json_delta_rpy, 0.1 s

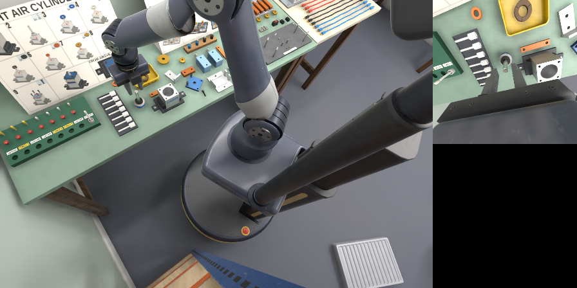R 497 71 899, 1 0 -100, -39 -92 0, 31. Base. Camera 76 396 1608, 10 -40 -91, -85 -52 13

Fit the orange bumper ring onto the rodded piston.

{"arm": {"position": {"x": 15.1, "y": -2.0, "z": 5.3}}}
